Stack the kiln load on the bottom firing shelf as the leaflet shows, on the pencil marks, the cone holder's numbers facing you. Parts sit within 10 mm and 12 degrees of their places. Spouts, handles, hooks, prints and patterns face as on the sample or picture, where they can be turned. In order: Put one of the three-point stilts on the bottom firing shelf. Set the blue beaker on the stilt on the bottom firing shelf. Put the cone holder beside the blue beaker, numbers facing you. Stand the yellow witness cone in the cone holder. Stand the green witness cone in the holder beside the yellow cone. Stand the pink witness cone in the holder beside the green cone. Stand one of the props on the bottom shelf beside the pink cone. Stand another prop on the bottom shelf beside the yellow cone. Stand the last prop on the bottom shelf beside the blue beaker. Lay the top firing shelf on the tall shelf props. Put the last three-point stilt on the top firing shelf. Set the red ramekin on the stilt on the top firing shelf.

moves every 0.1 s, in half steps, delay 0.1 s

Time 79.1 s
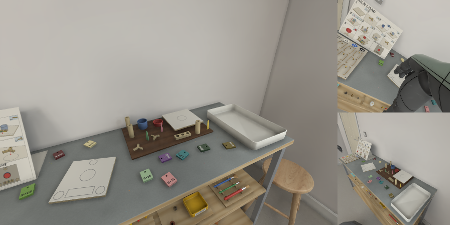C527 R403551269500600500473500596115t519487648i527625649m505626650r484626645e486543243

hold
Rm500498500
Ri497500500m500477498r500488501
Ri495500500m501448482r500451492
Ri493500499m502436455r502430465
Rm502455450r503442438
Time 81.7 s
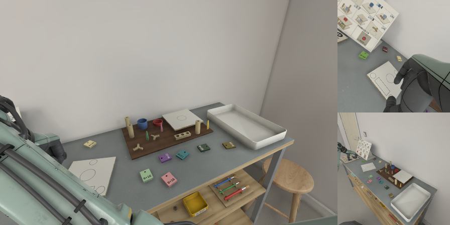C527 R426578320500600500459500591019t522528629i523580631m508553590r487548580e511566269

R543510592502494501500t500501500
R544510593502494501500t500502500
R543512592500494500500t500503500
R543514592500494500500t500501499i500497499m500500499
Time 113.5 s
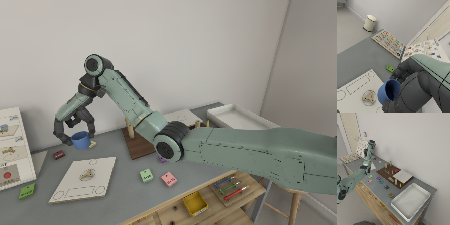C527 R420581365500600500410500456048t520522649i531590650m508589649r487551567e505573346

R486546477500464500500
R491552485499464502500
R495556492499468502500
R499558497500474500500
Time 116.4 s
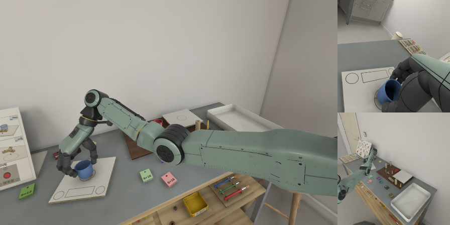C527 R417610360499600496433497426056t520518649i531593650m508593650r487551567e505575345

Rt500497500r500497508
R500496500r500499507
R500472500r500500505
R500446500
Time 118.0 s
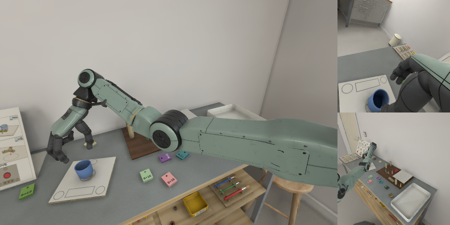C527 R416590360499600496433497426064t520514649i531597650m508598650r487548580e503563346

R500452500e500452500
R500446500e497450501
R500452500e500456500
R500460500e500460500
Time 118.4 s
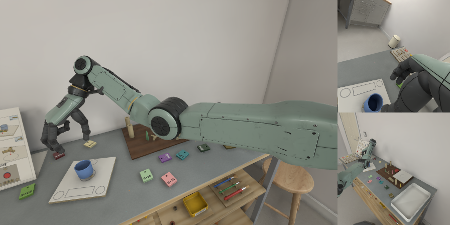C527 R417579360499600497433497426064t520514649i531597650m508598650r487548580e503553346

R500462500e500462500
R500464500e500464500
R501464498e500464500
R500460500e500460500
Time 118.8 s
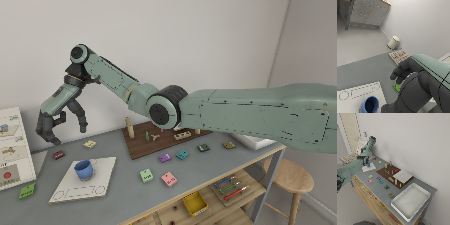C527 R417571360499600496433497426064t520514649i531597650m508598650r487548580e503544346

R500460500e500460500
R500464500e500462500
R500462500e500462500
R500464500e500464500
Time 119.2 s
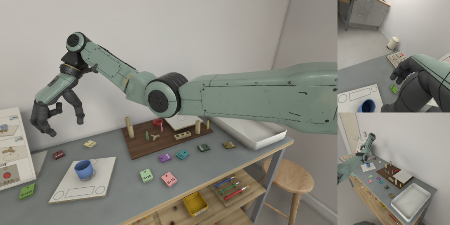C527 R416562360499600496433497426064t520514649i531597650m508598650r487548580e503536346

R502464501e500464500
R502462501e500462500
R500458500e500460500
R501460498e500462500
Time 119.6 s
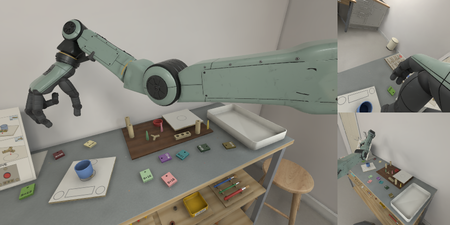C527 R417554360499600496433497426064t520514649i531597650m508598650r487548580e503527346

R501462498e500462500
R500460500e500458500
R500458500e500456500
R500454500e500456500
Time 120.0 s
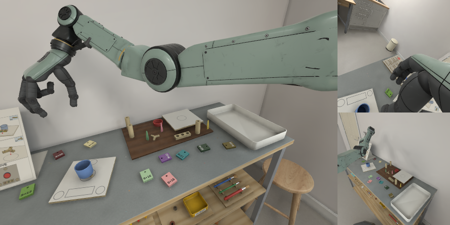C527 R417545360499600496433497426064t520514649i531597650m508598650r487548580e503518346

R500456500e500458500
R500460500e500460500
R500462500e500462500
R500466500e500466500
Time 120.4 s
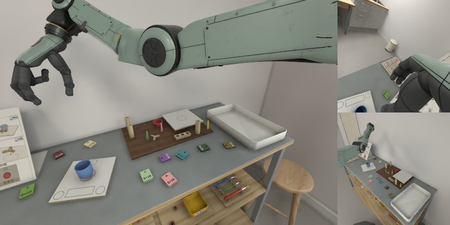C527 R416535360499600496433497426064t520514649i531597650m508598650r487548580e503509346

R502474501e500470500
R502482501e503478499
hold
R500498500
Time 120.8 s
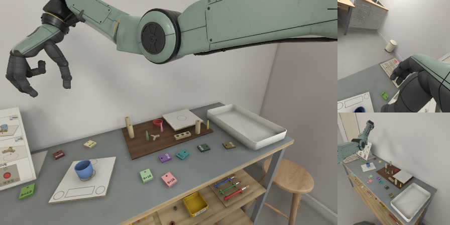C527 R417530360499600496433497426064t520514649i531597650m508598650r487548580e503502346

hold
hold
hold
R501524498
R503552499500502500500
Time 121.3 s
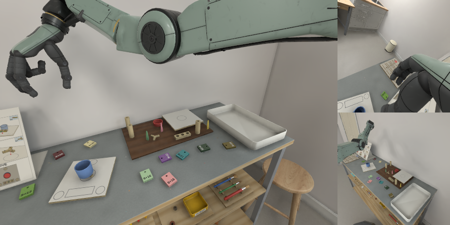C527 R417530360499600496433497426064t520514649i531597650m508598650r487548580e503502346

R509568504500514500500
R515570510500526500500
R531566515500530500500
R546554521500530500500
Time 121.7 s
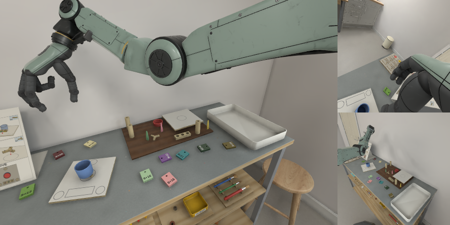C527 R418544361499600497426497433064t520514649i531597650m508598650r487548580e507517345

R559544527500532500500
R569536530501534498500
R574530534501534498500
R575526535501534498500
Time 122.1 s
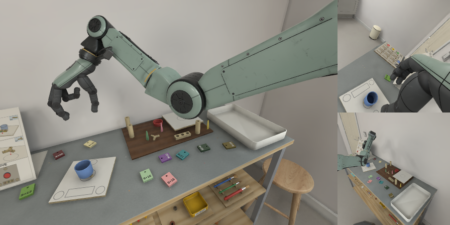C527 R431554367498600497411497454064t520514649i531597650m508598650r487548580e519538343

R577522536501536498500
R577522536499536497500
R575524535499534497500
R575524535501534498500
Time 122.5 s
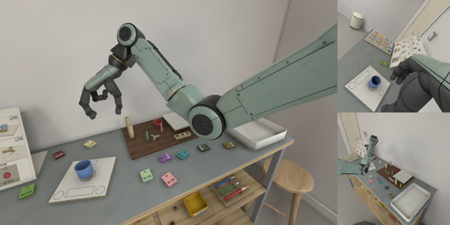C527 R448560374498600498402498480064t520514649i531597650m508598650r487548580e532552342

R575524535501534498500
R577524536499536497500
R577524536499536497500
R574524536501534498500
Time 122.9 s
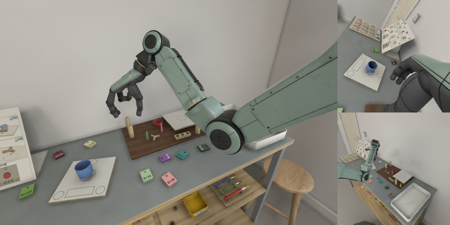C527 R465565382498600499400498507064t520514649i531597650m508598650r487548580e544562339

R574524536501534498500
R577524536499536497500
R577524536499536497500
R574524536501534498500
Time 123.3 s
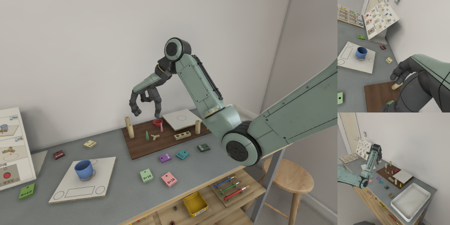C527 R482571390498600499406498534064t520514649i531597650m508598650r487548580e555569335

R575524535501534498500
R575524535499536497500
R575524535499536497500
R576524537501536498500
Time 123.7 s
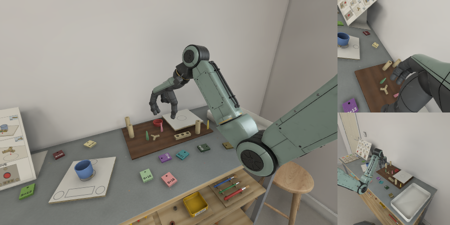C527 R499576398498600499419499558064t520514649i531597650m508598650r487548580e564574330

R576524537501536498500
R575524535501534498500
R575524535499534497500
R575524535499536497500
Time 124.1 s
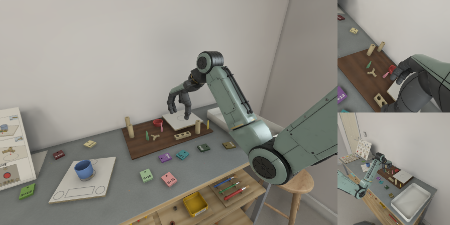C527 R516581406498600500438499578064t520514649i531597650m508598650r487548580e571577326

R575524535501536498500
R575524535501534498500
R567520532501532498500
R556518527499526497500
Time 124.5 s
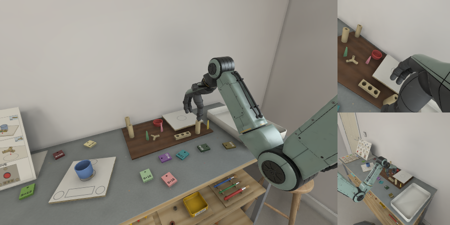C527 R533587414499600500461500592064t520514649i531597650m508598650r487548580e577579324

R540512519499518497500
R518506509
R502502501501502498500
R498500499
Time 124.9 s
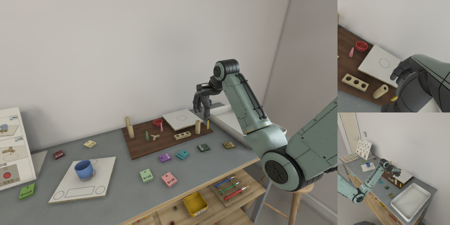C527 R542589418499600499475501597064t520514649i531597650m508598650r487548580e578579323

hold
hold
Re501494496
Re504486491
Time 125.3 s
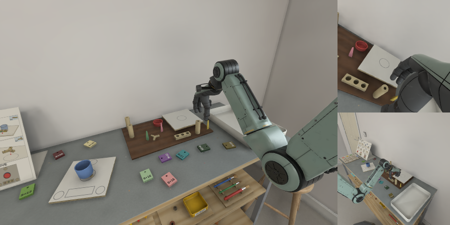C527 R542589418500600500475500597064t520514649i531597650m508598650r487548580e578579323

R500502500e504480486
Re505476484
Re506472483
Re508468481
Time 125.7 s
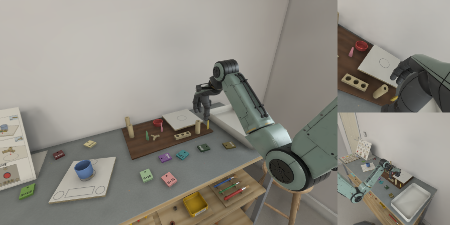C527 R542589418500600500475500597064t520514649i531597650m508598650r487548580e579575321

Re506468483
Re506468483
Re505468484
R500498500e504472486
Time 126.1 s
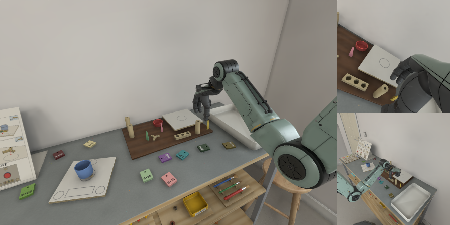C527 R542590418500600499475501597064t520514649i531597650m508598650r487548580e580568317

Re504478491
Re503484492
hold
hold
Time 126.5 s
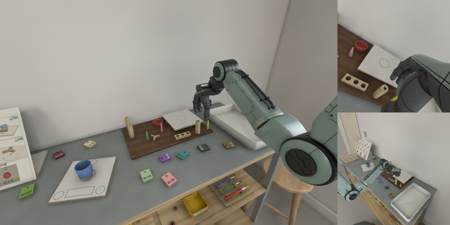C527 R542589418500600500475500597064t520514649i531597650m508598650r487548580e581563315

hold
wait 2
Rt500498500i499504501m500496499
Rt500490501i496513502m499476488
Rt500481500i494520500m499459465
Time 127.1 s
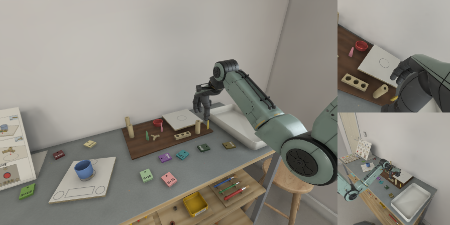C527 R542589418500600500475500597065t520514649i531598650m508597650r487548580e581562315

Rt500477499i493518499m500463454
Rt500483498i493514497m501481457
Ri495507498m501496476
Rm500499489
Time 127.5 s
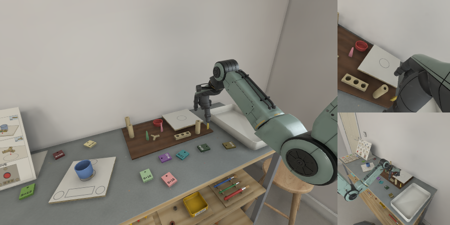C527 R542589418500600500475500597079t520489648i523622650m507553601r487548580e581562315

Rm500500496
R498500499500502500500t500501500i500499500
R488502500501514498500t500505501i500496501
R479504499501528496500t499508501i499495501
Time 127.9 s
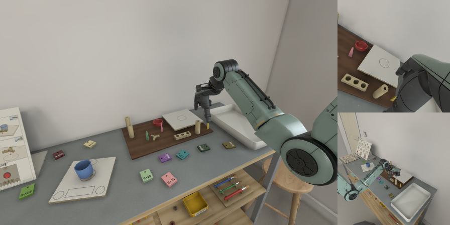C527 R542589418500600500476500597082t520487648i520624649m507552590r487548580e581562315

R474506500501534496500t499508501i499493501
R474506500501536496500t500510502i500488502m500500499r500500499
R474506500499536494500t500501500i500499500m501500500r500500501
R474504500501534496500t500505501i500495501r500500499
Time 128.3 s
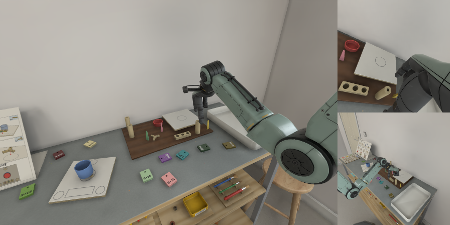C527 R537591418503600500500500600067t519497649i519615650m508553589r487548579e577562316

R474506500501534496500t501517501i501484501m500500497r500500497
R474506500499536494500t500499500i500501500m499500500r500500501
R476508501499536494500t500493498i500508498r500500502
R476508501499534494500m500500502r500500502
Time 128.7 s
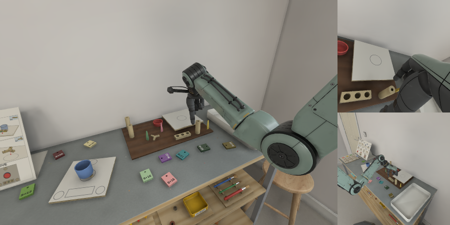C527 R531592418506600498528500596051t520508651i520604652m508553588r487548578e570560321

R476508501496534495500t500495499i500504499
R476508501496536495500
R476508501498536496500
R476510501498534496500
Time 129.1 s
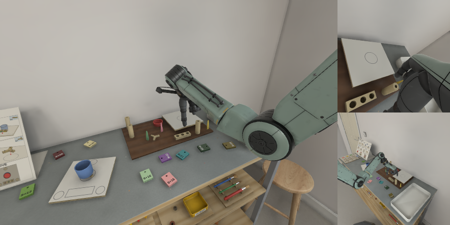C527 R526594418509599494553500585069t519496649i520616650m508552590r487548580e561555328

R478512500497534498500
R478512500495536497500
R480514501495536497500
R482516502497534498500
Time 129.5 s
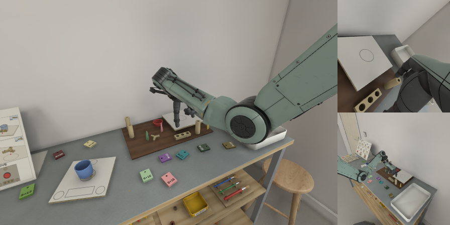C527 R521597418510599489574500567069t519496649i520616650m508552590r487548580e552549336

R487520501497534498500
R490522501495534497500
R496526499497526498500
R499530502497518501500
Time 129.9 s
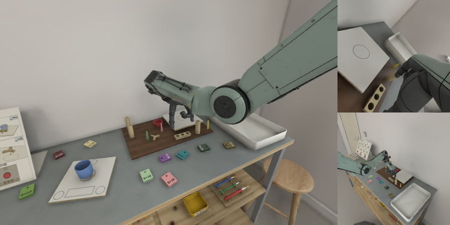C527 R518601418509598484589499545069t519496649i520616650m508552590r487548580e544540345

R502522501
hold
hold
hold
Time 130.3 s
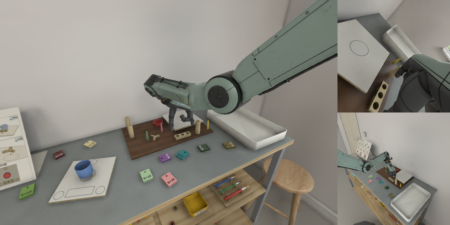C527 R518606418507598482593500538069t519496649i520616650m508552590r487548580e542536348

R498520499
R497540501
R499546502
R500544500
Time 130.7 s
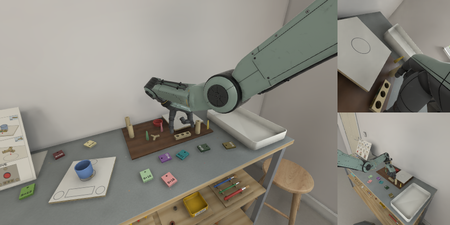C527 R517610418507598482593500538069t519496649i520616650m508552590r487548580e541535349

R501534498
R500522500
R500512500
hold
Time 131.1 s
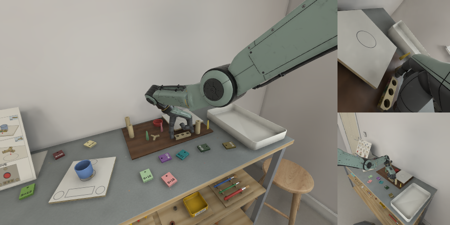C527 R517618418507598482593500538069t519496649i520616650m508552590r487548580e539532351

hold
Rt500502500i500498500
Rt500505500i500495500
Ri500495500
Rt500505500i500495500
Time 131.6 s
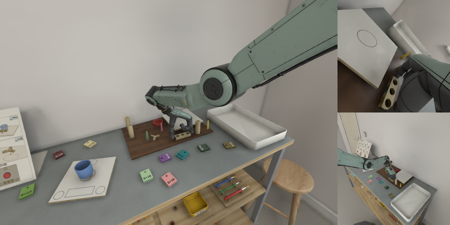C527 R517618418507598482593500538063t520500649i520612650m508552590r487548580e539532351

Rt500505500i500495500
Rt500505500i500495500
Rt499500500i500499500
Rt500505501i500494501m500500499r500500499
Rt500512501i500488501m500499496r500500496
Rt501517500i501484500
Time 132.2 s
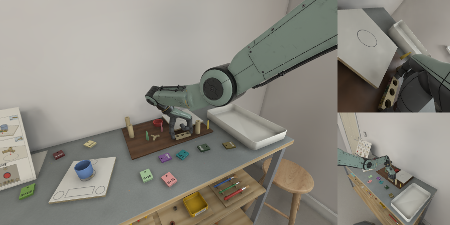C527 R517618418507598482593500538057t519504649i520607650m508553589r487548579e539532351

Rm500500496r500500496
Rm500500496r500500497
Rm500500496r500500497
Rm500500496r500500497
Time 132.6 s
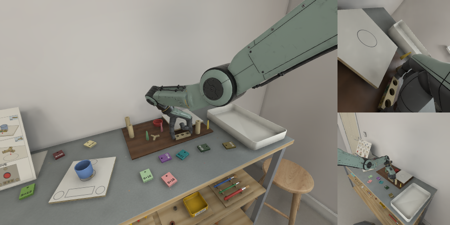C527 R517618418507598482593500538055t520505649i520606650m508552583r487549574e539532351

Rm500500496r500501497
R500496500
R497476501500494500500m500500497r500501497
R493458496500488500500
